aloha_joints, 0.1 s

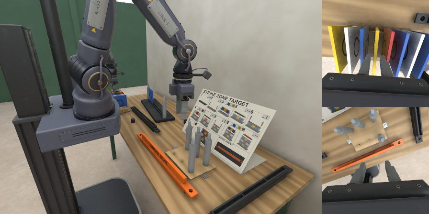R joints -16 16 -46 119 -9 40 -4, 341 -358 270, 0 0 -100, -30 -96 0, 46. L joints 49 34 -11 96 -8 34 -51, 295 568 149, 0 0 -100, 0 -100 0, 22. Torso joints 586. Base. Camera 12 -801 502, 45 82 -35, 88 -48 0
[0.849, 0.596, -0.200, 1.670, -0.138, 0.590, -0.898, 0.20, -0.288, 0.286, -0.806, 2.078, -0.154, 0.706, -0.070, 0.42, 0.586, 0.000, 0.000, 0.000]

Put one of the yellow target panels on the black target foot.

[0.862, 0.651, -0.196, 1.656, -0.135, 0.550, -0.900, 0.00, -0.287, 0.286, -0.806, 2.078, -0.154, 0.706, -0.071, 0.42, 0.586, 0.000, 0.000, 0.000]
